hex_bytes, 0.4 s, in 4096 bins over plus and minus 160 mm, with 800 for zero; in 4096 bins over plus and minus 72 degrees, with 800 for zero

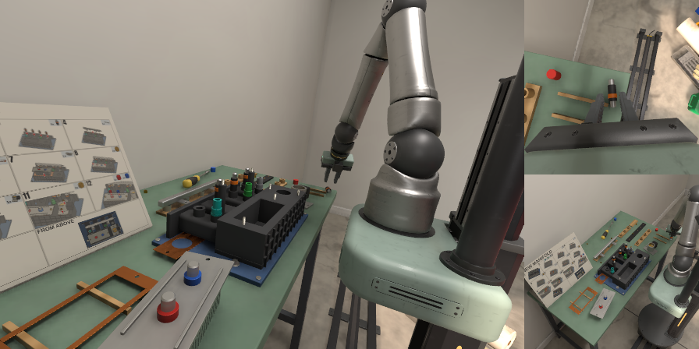R 307 251 994, 4 89 46, 100 0 -10, 27. Base. Camera 311, 3 26 97, 99 -12 0

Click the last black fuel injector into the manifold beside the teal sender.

7C68338DD89174083FC07800800800
